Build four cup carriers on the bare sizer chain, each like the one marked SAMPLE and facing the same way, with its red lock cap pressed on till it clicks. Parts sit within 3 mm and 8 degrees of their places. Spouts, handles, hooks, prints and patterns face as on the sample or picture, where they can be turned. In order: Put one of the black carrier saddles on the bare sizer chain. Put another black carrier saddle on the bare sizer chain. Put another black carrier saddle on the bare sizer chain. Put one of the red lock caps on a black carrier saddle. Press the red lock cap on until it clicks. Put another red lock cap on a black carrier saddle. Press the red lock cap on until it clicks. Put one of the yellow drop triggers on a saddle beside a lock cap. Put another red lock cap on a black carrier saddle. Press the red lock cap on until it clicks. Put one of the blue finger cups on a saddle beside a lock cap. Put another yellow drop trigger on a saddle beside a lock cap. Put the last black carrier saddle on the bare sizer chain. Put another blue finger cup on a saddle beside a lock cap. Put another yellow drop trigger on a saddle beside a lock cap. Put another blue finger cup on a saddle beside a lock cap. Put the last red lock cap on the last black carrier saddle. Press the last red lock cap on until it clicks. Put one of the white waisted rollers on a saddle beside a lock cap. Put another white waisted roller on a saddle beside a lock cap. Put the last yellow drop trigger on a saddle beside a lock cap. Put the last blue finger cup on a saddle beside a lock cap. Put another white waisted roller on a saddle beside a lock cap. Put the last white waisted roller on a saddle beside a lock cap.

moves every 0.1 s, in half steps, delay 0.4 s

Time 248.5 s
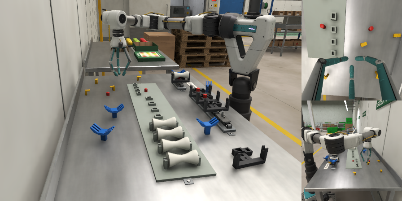C522 R453590580501600500404501528027t500480700i517510699m483510699e503525653

R418512538502514502500
R451506524502508502500
hold
hold
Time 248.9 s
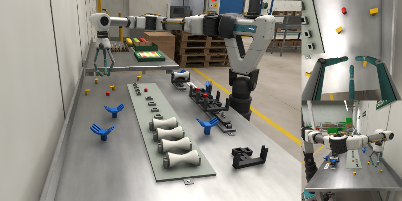C522 R431593589501600500411501545027t500480700i517510699m483510699e499526647

hold
hold
hold
hold
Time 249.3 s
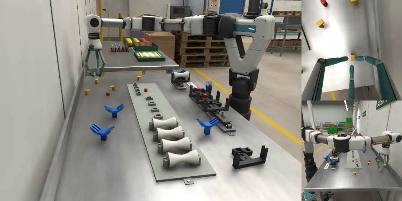C522 R420595595501600500414501551027t500480700i517510699m483510699e497527641

hold
hold
R502496498
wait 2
R504496499
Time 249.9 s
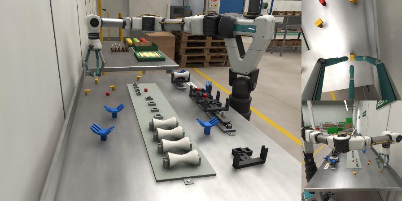C522 R419595595500600500414500551027t500480700i517510699m483510699e497527641

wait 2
R504512501
R502528500
R502536500
R504534501
R504522501
hold
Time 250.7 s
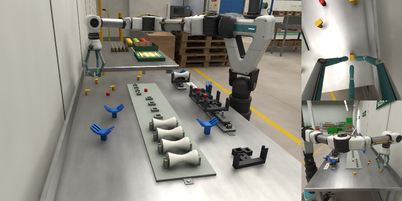C522 R419596594500600500414500551027t500480700i517510699m483510699e497527641

hold
hold
hold
hold
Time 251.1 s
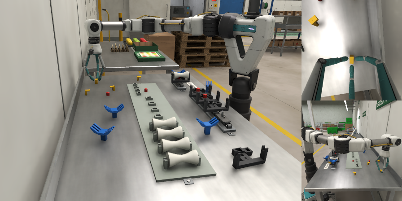C522 R419602595500600500414500551027t500480700i517510699m483510699e497529641

Rt500505500i496497500m504497500
hold
Rt500505500m504498500
Rt500505500i496498500m504498500
Rt500505500i496498500m504498500
Rt500501500i500499500m504498500
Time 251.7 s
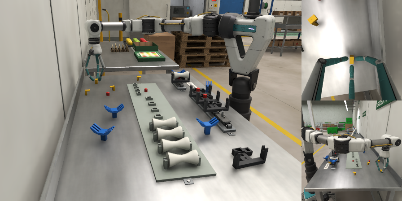C522 R419602595500600500414500551025t500481700i516510699m483510699e497529641

Rt500503499i497498499m503498499
Rt500507497i491494496m507496496
Rt500509497i489494496m508495496
Rt500507498i492495497m506496498
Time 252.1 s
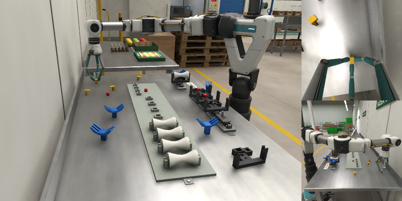C522 R419602595500600500414500551015t500487700i512508700m488507700e497529641

R504484499t500506498
R504464499i493494497m506497498
R511442496500502500500
R524428488500504500500
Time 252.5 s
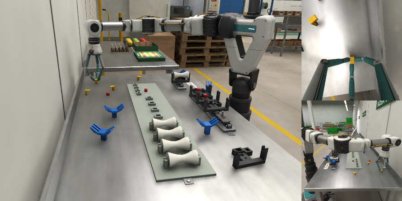C522 R419602595500600500414500551012t500488699i512508699m490506699e497529641

R551430474500508500500
R584444460500514500500
R613456447500520500500i492493497m506496498
R631464436500524500500i491493497
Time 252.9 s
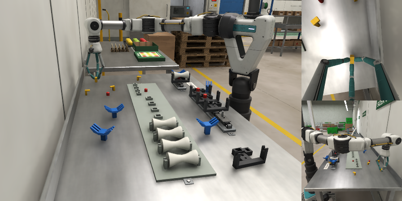C522 R420598595500600500414500551012t500488699i512508699m490506699e497528641

R640470431500528500500t500507498m507496498
R642472429500532498500i490493496m508495497
R642472429500534498500t500508497i489492495m509495496
R642472431500536498500
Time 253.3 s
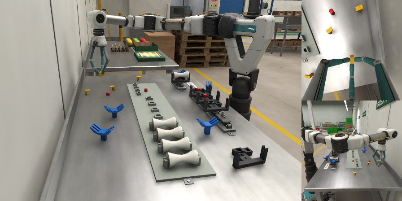C522 R429589589500600500417500556012t500488699i512507699m490506699e499526646

R642474431498538498500m508495497e500492500
R642476429498540498500i490493496m508496497
R642476429498542498500
R642478429500544498500
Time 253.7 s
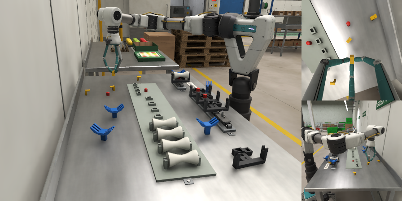C522 R451585578499600500427499569012t500488699i512507699m490506699e502525651

R642480429500544498500
R642480429500546500500
R642480429498546500500e473498445
R642482431498546498500e471496434
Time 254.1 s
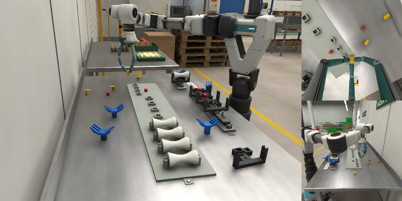C522 R472581567499600500443500582012t500488699i511507699m490506699e501524650

R642484431500546498500e467496421
R642486429500544498500i490492496e465496409
R642488429500544498500
R642488429500544498500
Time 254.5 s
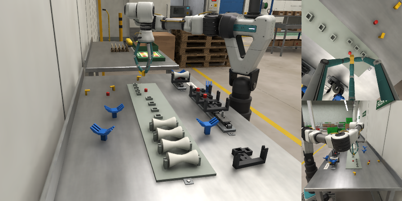C522 R494578556499600500464500593012t500488699i512507699m490506699e497525642

R642488429500542500500
R644488430500540500500
R644490430498538500500
R644494430498536498500e503486342
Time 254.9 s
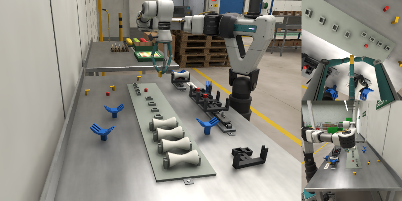C522 R516577545500600500487500599012t500488699i512507699m490506699e492524627

R642506431498534498500e513486344
R640518431500530498500
R633532436500526500500
R620546442500522500500
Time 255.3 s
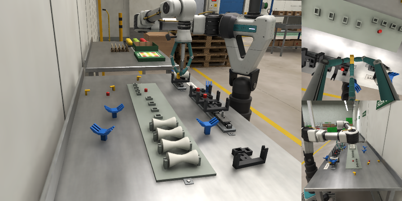C522 R537575534499600500509500600012t500488699i512507699m490506699e488522603

R593554455498516500500m507495498
R562558472498510498500
R531550487
R513532496
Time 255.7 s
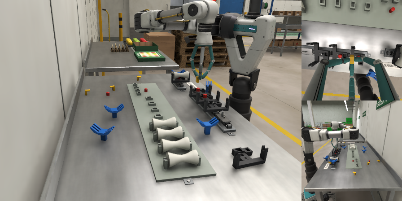C522 R559577523500600500526500597012t500488699i512507699m490506699e491520576

hold
hold
hold
hold
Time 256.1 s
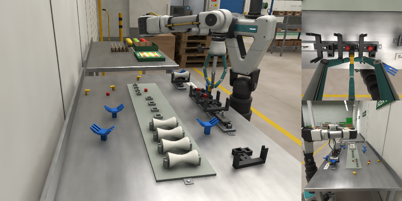C522 R570586517500600500532500595012t500488699i512507699m490506699e496524563

Ri490491495m507496497
hold
R504500501
R504502501500502500500
R504504501
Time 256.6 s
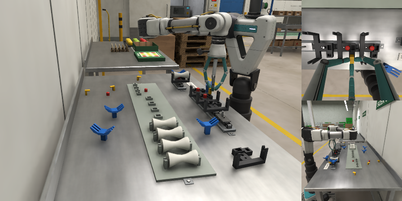C522 R571588517500600500533500595012t500488699i512507699m490506699e496526563

R504506499
R504508499
R504510499
R504512501502500500500
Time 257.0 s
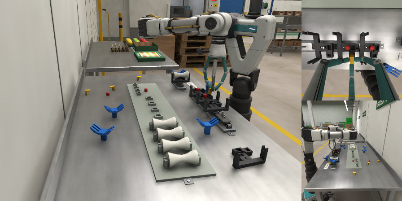C522 R571588517501600500533500594012t500488699i512507699m490506699e496526563

R502514500
R502514498504500501500
R502514498504500499500
R502510498504500499500
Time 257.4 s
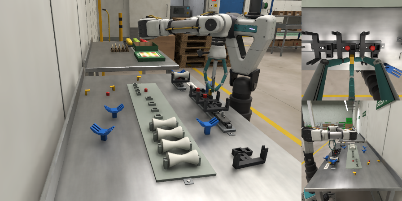C522 R571590517501600500533500594012t500488699i512507699m490506699e496527563

hold
hold
R504500499
hold
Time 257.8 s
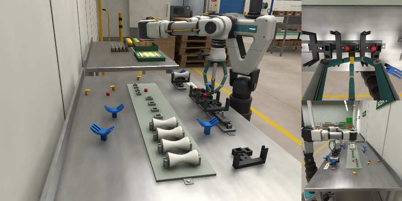C522 R571592517501600502533498594012t500488699i512507699m490506699e496528562

hold
hold
hold
R502498500
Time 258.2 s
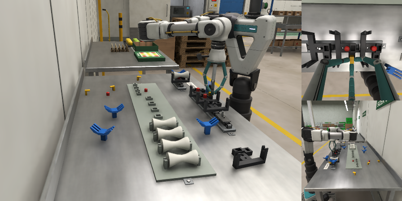C522 R571593517501600503533497594012t500488699i512507699m490506699e496529562

hold
R502500500
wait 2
Rt500504499i495496498m503498499
Rt500499500i500500501m501500500
Ri501500500m499500500
R502494500t500498500i501501500m499501500
R502476500t500498500i502501499m498501500
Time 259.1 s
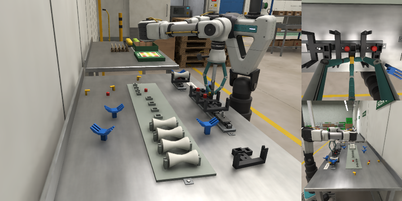C522 R571593517501600503533497594012t500488699i512507699m490506699e496529562

R500454500t500497500m497501500
R489436504t500496500i504502500m495503500
R470430507t500496500i503501500
R432440517500498500500m497502500
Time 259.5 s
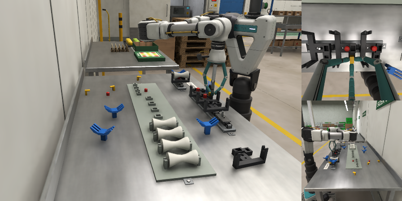C522 R571593517501600503533497594015t500486699i513508700m489506699e496529562

R397456522
R369472530500496500500
R356482534500496502500
R350488535500494502500
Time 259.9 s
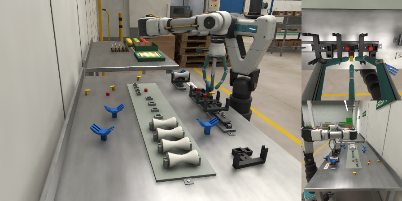C522 R569585517501600503533497594024t500481699i517509699m484509699e495525564

R348494534500494502500
R348504534500494502500e492504637
R348510534500494502500e501504624
R350516535500494502500e505504612
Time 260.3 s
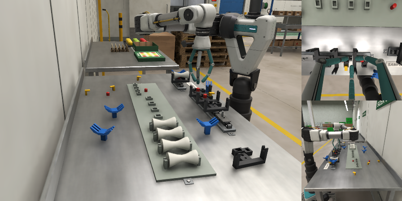C522 R551580521502600502532497595026t500480699i517509699m483510699e490523582

R350520535500494502500
R350524535498494502500
R350526535498494502500
R350526535499494504500
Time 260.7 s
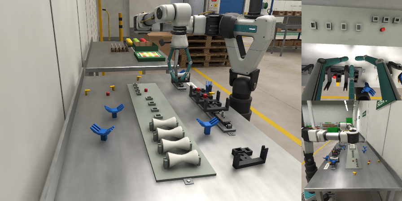C522 R527580526502600502529498596026t500480699i517509699m483510699e488524603

R350528535499494504500
R350530533499494504500
R352534533500494502500
R352534535500494502500
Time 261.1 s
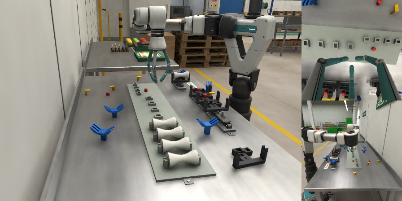C522 R503584531502600501526498597026t500480699i517509699m483510699e489525617

R352536535498494502500
R354536533e500506498
R360536532499496504500e498504487
R382528526499496504500
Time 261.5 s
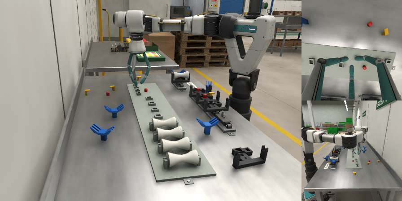C522 R479589537501600501523499597026t500480699i517509699m483510699e491527623

R411522519
R447512513
R474504508
hold
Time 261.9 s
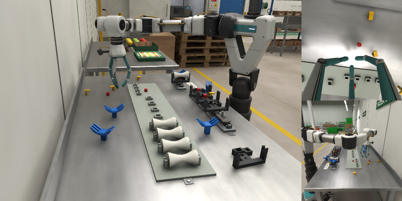C522 R456595542501600500520499598026t500480699i517509699m483510699e491528623

hold
hold
hold
hold
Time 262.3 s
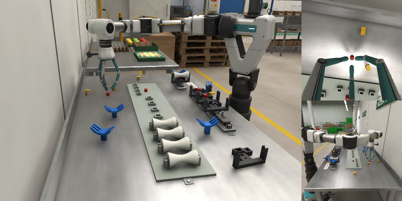C522 R444598544501600500519500598026t500480699i517509699m483510699e490528621

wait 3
R504496499
hold
hold
R504512501
R504530501
R504538501
R502536500
R504524501
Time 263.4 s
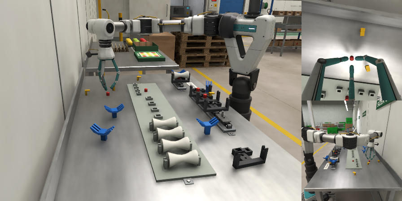C522 R444598544500600500519500598026t500480699i517509699m483510699e490528621

hold
hold
hold
hold
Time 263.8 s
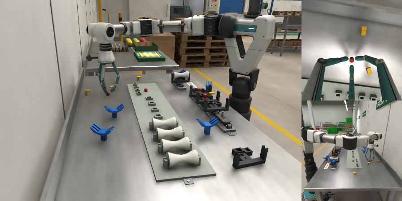C522 R444603544500600500519500598026t500480699i517509699m483510699e490530621

Rt500502500i498500500m502499500
Rt500504500i496498500m504498500
Rt500504500
Rt500504500i497498500m504498500
Rt500504500i497498500m504498500
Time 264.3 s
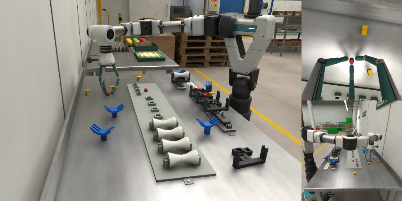C522 R444605544500600500519500598026t500480699i517509699m483510699e490531621

Rt500504500i497498500m504498500
Rt500501500i496498500m500499500
Rt500503499i496498499m505497498
Rt500507497i491495496m510494496
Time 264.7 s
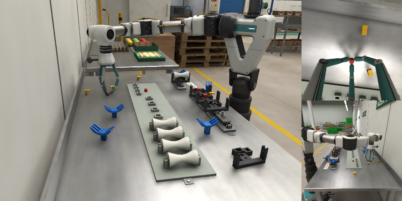C522 R444605544500600500519500598017t500485699i513508699m487508699e490531621

Rt500508497i491495496m512494496
R502494498m511494496
R507476497
R515458495500504500500m510494496
